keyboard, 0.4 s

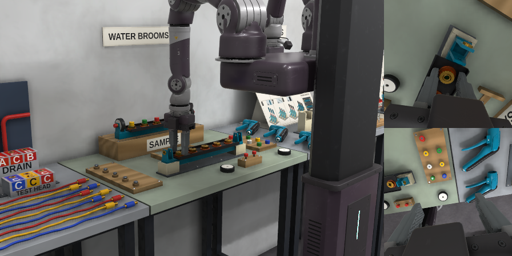R 309 223 1815, 0 100 0, 73 0 68, 94. L -42 424 1500, -1 100 0, -85 -1 53, 34. Base. Camera 1298, 0 23 97, 100 0 0

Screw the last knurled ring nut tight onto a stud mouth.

L> s1 x20
